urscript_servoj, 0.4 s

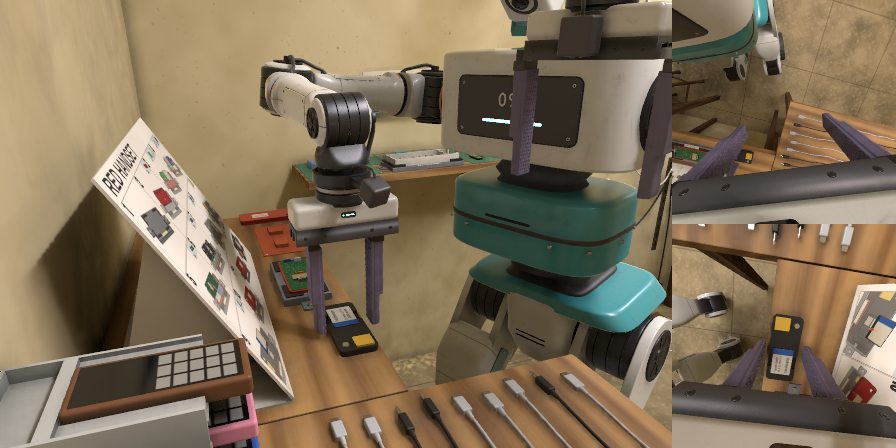R joints 98 15 -96 87 -83 86 5, 463 -21 21, 0 0 -100, 92 -39 0, 62. L joints 134 48 -92 121 131 -100 76, 293 179 219, 0 0 -100, 0 100 0, 128. Torso joints 284. Base. Camera 819 423 358, -58 -74 -34, -78 62 -4
servoj([1.7024, 0.2559, -1.6753, 1.5266, -1.4410, 1.5051, 0.0851]) # right
rq_move(132) # right
servoj([2.3389, 0.8453, -1.6104, 2.1191, 2.2922, -1.7499, 1.3308]) # left
rq_move(0) # left
set_torso([0.284])
set_base([0.000, 0.000, 0.0000])

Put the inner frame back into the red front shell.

servoj([1.6900, 0.2556, -1.6831, 1.5273, -1.4519, 1.4939, 0.0864]) # right
rq_move(212) # right
set_base([0.000, 0.000, -0.0004])
